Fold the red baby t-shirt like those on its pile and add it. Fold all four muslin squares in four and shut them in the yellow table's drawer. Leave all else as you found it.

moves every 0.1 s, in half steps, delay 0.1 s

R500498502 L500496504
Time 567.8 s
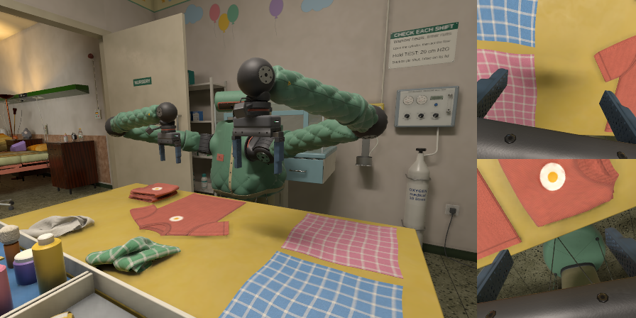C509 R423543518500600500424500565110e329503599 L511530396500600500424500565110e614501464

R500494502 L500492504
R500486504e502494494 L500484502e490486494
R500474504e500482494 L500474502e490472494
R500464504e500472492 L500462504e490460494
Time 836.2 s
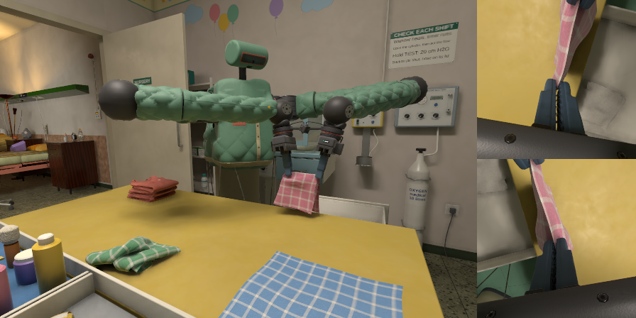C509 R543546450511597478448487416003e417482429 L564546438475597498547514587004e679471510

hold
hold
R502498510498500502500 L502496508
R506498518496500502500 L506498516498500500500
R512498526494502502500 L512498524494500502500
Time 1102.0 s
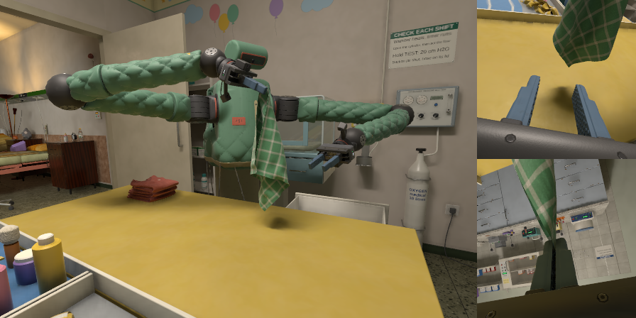C509 R520480420570547446561500579002e358472461 L562537436424534445442500581039e697496548

L506498480500514498500e492542486
L506496480500516500500
L506496478500518502500
L506496468500524500500
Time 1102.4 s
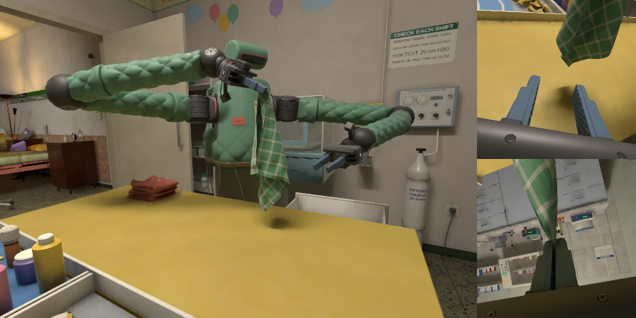C509 R520480420570547446561500579002e358472461 L563537431419535453450500587039e696501546

L508496460500530500500
L503496454500532500500
L501498456500532500500
L496496458498532500500e461532426
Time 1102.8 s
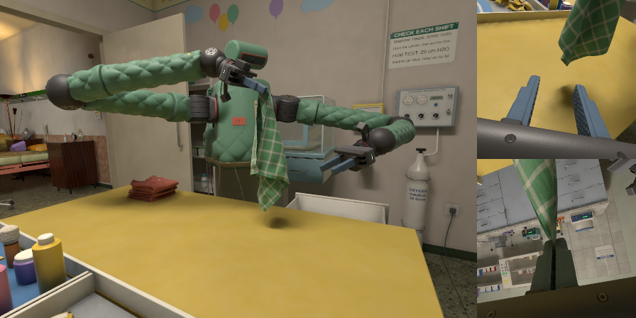C509 R520480420570547446561500579002e358472461 L565537423411535471469500595039e691512539

L492494460498532500500e457526421
L486494462500534500500e453522417
L482496464500534500500e447520413
L478494462500532500500
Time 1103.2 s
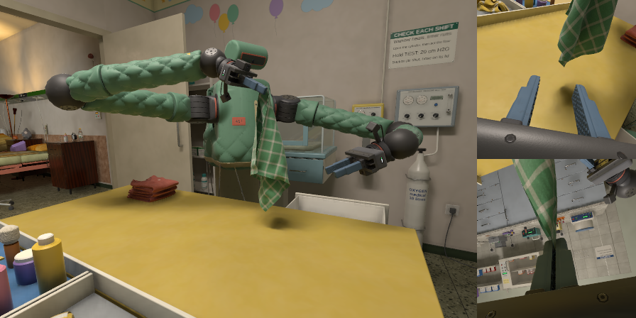C509 R520480420570547446561500579002e358472461 L564537414406534493492500600039e684517524

L474496462500532500500
L472496462500534500500
L470496462500534500500
L470496462500532498500e425498409
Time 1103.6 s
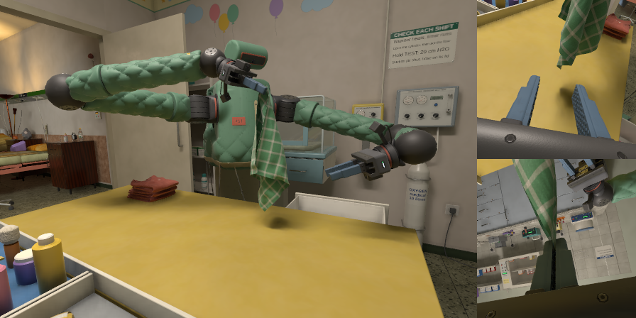C509 R520480420570547446561500579002e358472461 L559536406407534516517500599039e672520507

L468496462500532498500e417494405
L464494462500532500500e409496407
L462496464500532500500e403498411
L462496468498530500500e405494419
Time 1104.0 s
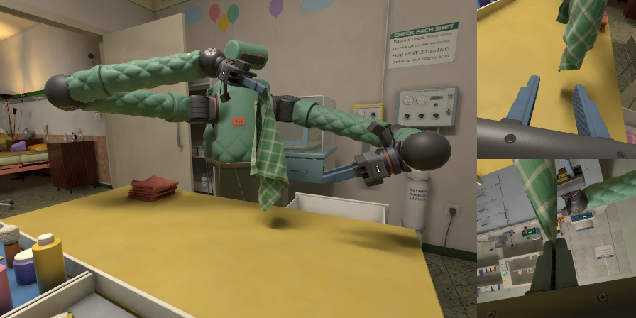C509 R520480420570547446561500579002e358472461 L552536397414534537540500592039e657519490

L468496474498524500500e417492433
L476496482500518500500
R504496506498500500500 L484496490500512500500
hold
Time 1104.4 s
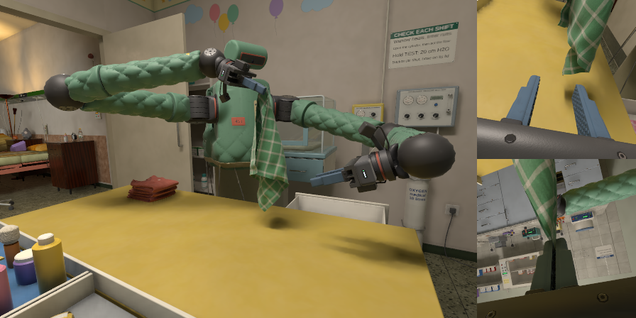C509 R520480420570547446561500579002e358472461 L545536391422534553556500583039e642517477

hold
L502496502
hold
hold
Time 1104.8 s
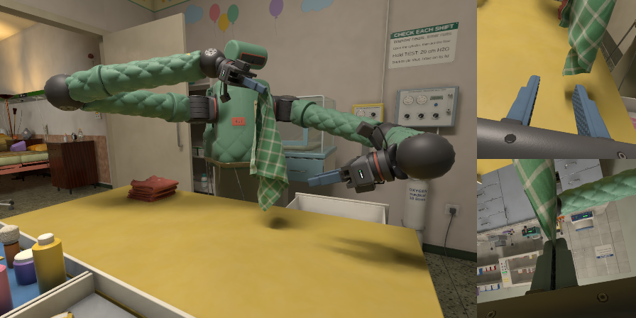C509 R520480420570547446561500579002e358472461 L544536390423534554558500582039e640517476

hold
hold
L502498504
hold
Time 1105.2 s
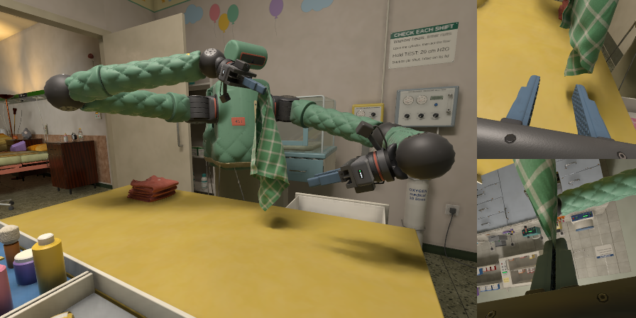C509 R520480420570547446561500579002e358472461 L544536390423534554558500582039e640517476

hold
hold
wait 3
R504496504500498500500 L498494504498504498500
R508496506500494500500 L496492504496508496500
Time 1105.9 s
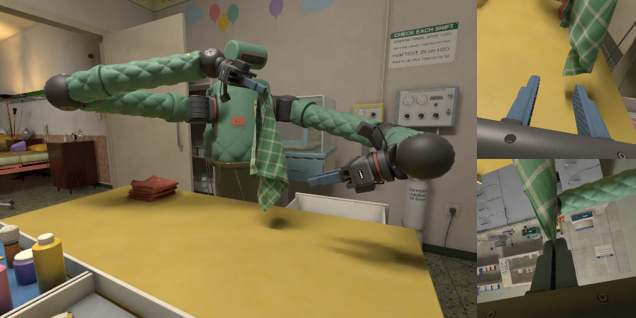C509 R520480420570547446561500579002e358472461 L544536390423534554558500582039e640517476

R510496510500490500500 L492488506496514494500
R514498512500488500500 L490488508496518492497
R516498512500488500500 L488486510494520492500
R516498512500488500500 L488486512492520492500
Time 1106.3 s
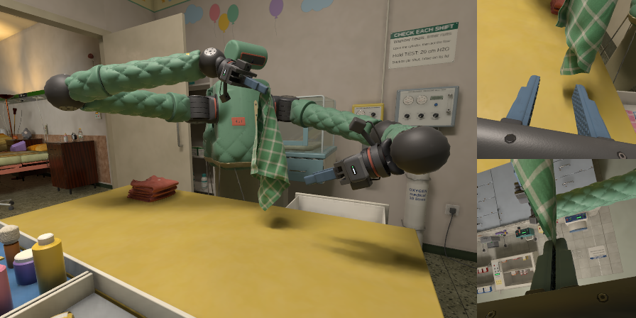C509 R521480421573547450557500582002e358472461 L542534391430538560565500576036e636514472

R516496512500488500500 L488484512492520492500e460476472
R518496512500488500500 L486484512492520494500e458474470
R516496512500488500500 L486482512492520494500
R516496512500486500500 L486486512492520494500
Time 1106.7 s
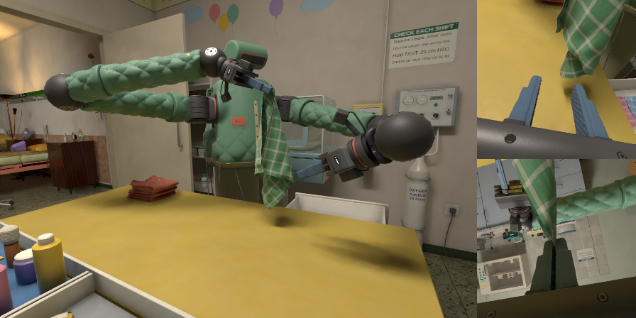C509 R525480423577547456549500587002e359471460 L539532393441545567575500566036e631508468

R516496514500486500500e508496494 L484482512492520494500
R516498514500486500500 L484484514492520494500
R516496514500488500500 L486482516490518494500
R518498514500488500500 L484482518490518494500
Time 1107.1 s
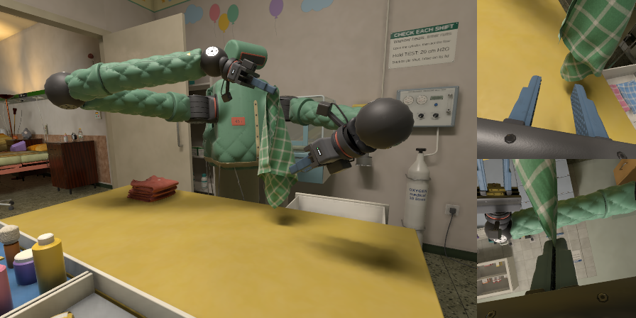C509 R527480425581547464541500591002e360470459 L536529395453551572584500554036e626504465

R518496512500488500500 L484482520490520494500
R516498512500486500500 L484484520490520494500e468466480
R516498514500486500500 L484482520490520496500e474448482
R516498514500488500500 L486480522492518496500e476460486
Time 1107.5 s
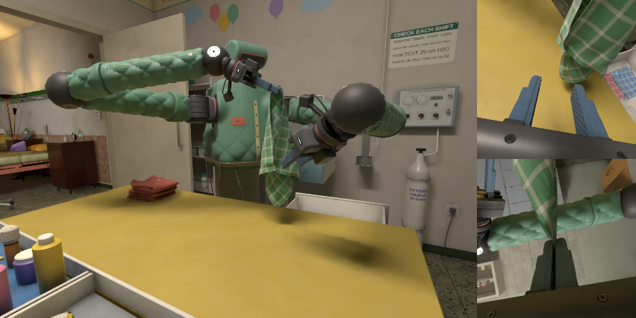C509 R530480427584547471533500595002e361470458 L532526398466558574591500542036e623499463

R516496514500490500500 L486484522492516496500e476472488
R514496510500490500500 L490486518492512498500e478476488
R510498508 L494490512494510498500e480472490
R506498506500496500500e506506494 L496492510e482478488
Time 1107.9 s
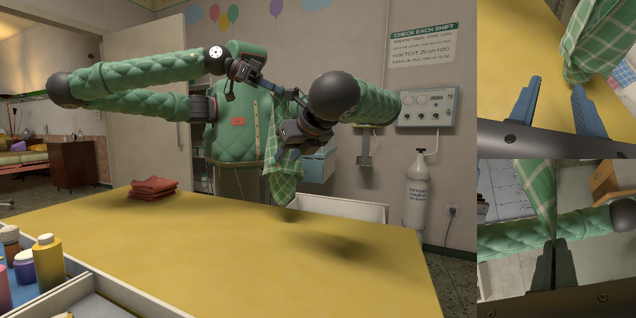C509 R533480429586547478525500597002e363470456 L529523402476563573595500532036e622490461

R504498506 L498494506498502500500e482494492
Re504500496 Le484500494
hold
hold
